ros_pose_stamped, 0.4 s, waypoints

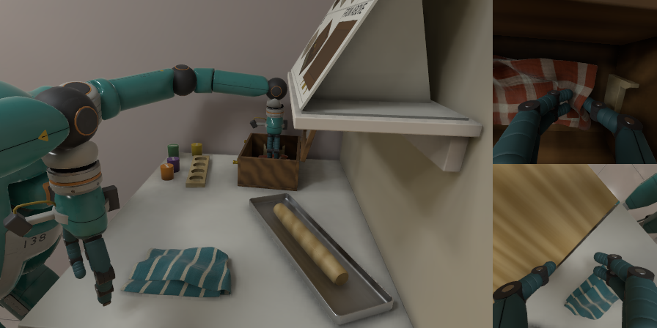R 379 -196 934, 1 0 -100, -76 65 0, 56, tips 0 -37 145, 12 36 147, -12 35 146. L 567 567 857, 1 4 -100, -2 100 4, 14, tips 0 19 144, 12 -11 146, -12 -13 146. Base. Camera 648 -545 1269, -15 92 -37, 99 16 2
right_pose: {position: {x: 0.3786, y: -0.1958, z: 0.9341}, orientation: {x: -0.415, y: 0.910, z: -0.001, w: 0.003}}
right_gripper: {position: 0.0558}
right_thumb: {thumb_x: 0.0000, thumb_y: -0.0371, thumb_z: 0.1453}
right_index: {index_x: 0.0115, index_y: 0.0361, index_z: 0.1467}
right_middle: {middle_x: -0.0115, middle_y: 0.0355, middle_z: 0.1465}
left_pose: {position: {x: 0.5666, y: 0.5671, z: 0.8567}, orientation: {x: -0.012, y: 1.000, z: 0.019, w: 0.005}}
left_gripper: {position: 0.0141}
left_thumb: {thumb_x: 0.0000, thumb_y: 0.0191, thumb_z: 0.1444}
left_index: {index_x: 0.0115, index_y: -0.0108, index_z: 0.1461}
left_middle: {middle_x: -0.0115, middle_y: -0.0133, middle_z: 0.1460}
base: {forward: 0.0000, left: 0.0000, turn_left: 0.000}

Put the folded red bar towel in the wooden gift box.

right_pose: {position: {x: 0.3786, y: -0.1961, z: 0.9344}, orientation: {x: -0.415, y: 0.910, z: -0.001, w: 0.003}}
right_gripper: {position: 0.0564}
right_thumb: {thumb_x: 0.0000, thumb_y: -0.0372, thumb_z: 0.1453}
right_index: {index_x: 0.0115, index_y: 0.0367, index_z: 0.1465}
right_middle: {middle_x: -0.0115, middle_y: 0.0363, middle_z: 0.1464}
left_pose: {position: {x: 0.5657, y: 0.5762, z: 0.8733}, orientation: {x: -0.011, y: 0.994, z: 0.106, w: 0.004}}
left_gripper: {position: 0.0569}
left_thumb: {thumb_x: 0.0000, thumb_y: 0.0381, thumb_z: 0.1454}
left_index: {index_x: 0.0115, index_y: -0.0368, index_z: 0.1461}
left_middle: {middle_x: -0.0115, middle_y: -0.0358, middle_z: 0.1462}
base: {forward: -0.0001, left: 0.0000, turn_left: 0.000}
